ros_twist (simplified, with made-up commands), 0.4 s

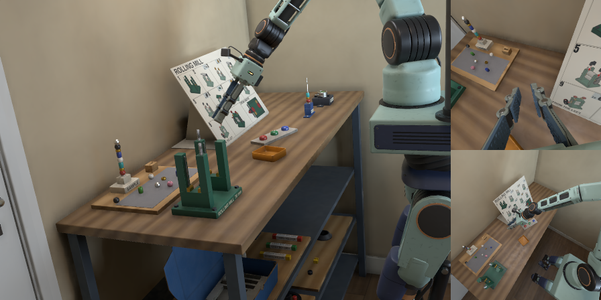R 579 -45 129, 50 39 -77, 62 -79 0, 25. Base. Camera -129 1299 516, 44 -84 -31, -90 -43 -12

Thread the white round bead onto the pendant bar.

twist: {linear: {x: 0.094, y: 0.210, z: -0.037}, angular: {x: 0.00, y: 0.00, z: 0.18}}
gripper: {position: 0.025}
cmd_vel: {linear: {x: 0.000, y: 0.000}, angular: {z: 0.000}}
